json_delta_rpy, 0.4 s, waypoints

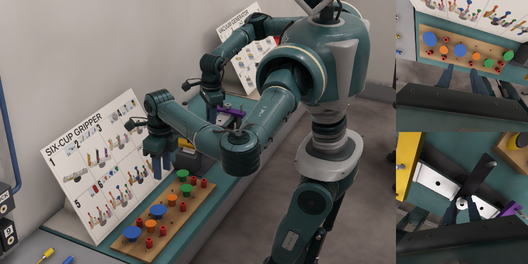R 383 0 106, 0 -1 -100, 71 -70 1, 24. L 324 420 171, 0 0 -100, 2 -100 0, 40. Base. Camera -351 1486 1027, 40 -76 -50, -88 -47 0

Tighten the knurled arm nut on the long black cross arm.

{"right": {"position": {"x": 0.4, "y": 0.3, "z": -1.1}, "rotation": {"roll": 0.5, "pitch": -0.5, "yaw": -55.7}, "grip": 0.00}, "left": {"position": {"x": 0.1, "y": 0.1, "z": -0.1}}}
